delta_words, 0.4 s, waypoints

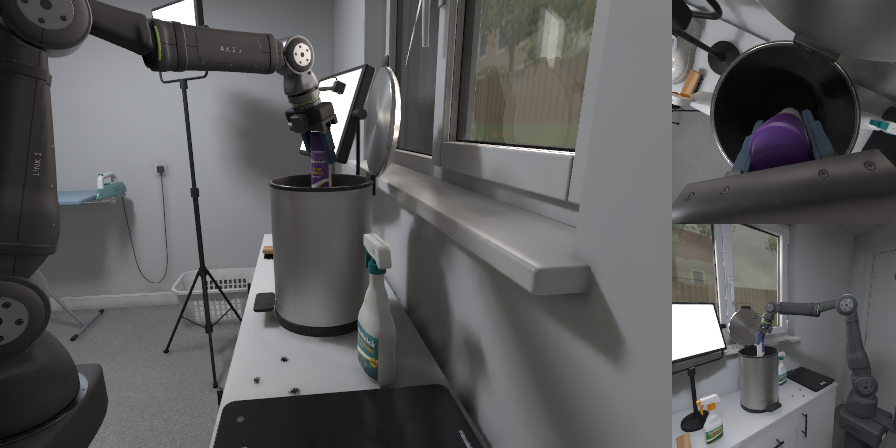R -31 68 889, 26 93 27, 72 0 -69, 47. Camera 1268, 0 25 97, 100 1 0

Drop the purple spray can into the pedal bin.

R down 65 away 12 tipaway 0 close 10
